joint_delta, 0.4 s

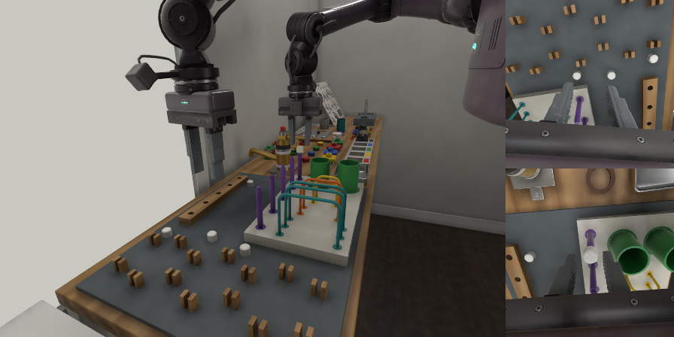R joints 112 45 -118 109 -73 10 61, 462 -205 149, 1 0 -100, -100 -2 -1, 32. L joints 120 33 -123 99 -70 22 48, 503 175 191, 0 0 -100, 97 -25 0, 40. Torso joints 734. Base. Camera 249 496 327, 44 -83 -33, -89 -45 -5

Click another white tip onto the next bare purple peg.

R533442469439516550327508 L498499499498501499499500 T501 B500500500
